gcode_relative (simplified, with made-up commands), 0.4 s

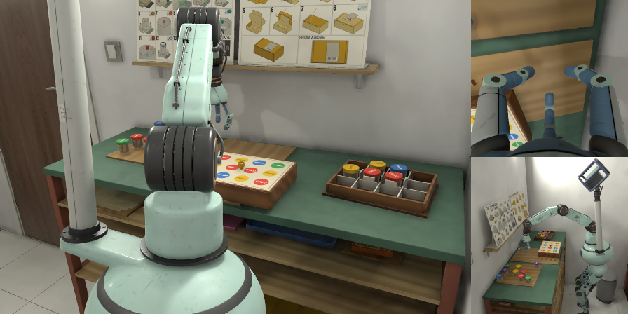R 603 295 115, 15 7 -99, 80 -60 8, 56, tips 0 -36 146, 31 18 147, -31 18 147. Base. Camera -571 -399 535, 82 44 -37, 45 -89 -5

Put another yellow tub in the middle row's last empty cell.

G91 G1 X2.8 Y78.1 Z-4.9 A-1.6 B-0.8 C6.0 S55.8
